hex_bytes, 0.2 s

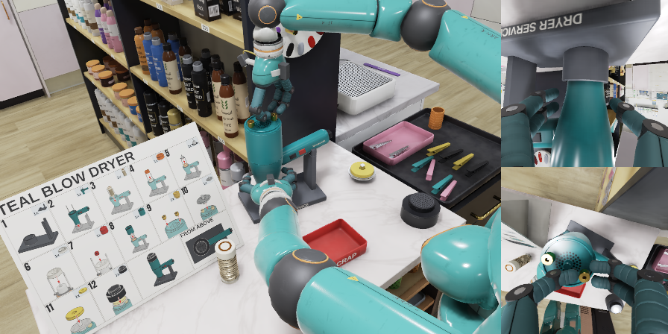R 9 488 830, -1 100 1, 61 0 79, 14, tips 0 -16 129, 12 15 130, -12 16 131. L -11 650 814, -9 34 94, -100 -1 -9, 74, tips 0 46 145, 12 -45 146, -12 -46 147. Base. Camera 735, -5 60 80, 100 8 0

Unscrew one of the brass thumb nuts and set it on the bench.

7F681A80280D7F7DAFE288008008008008008008007F17F280080080080080080068D800800800800800800800800800800800800
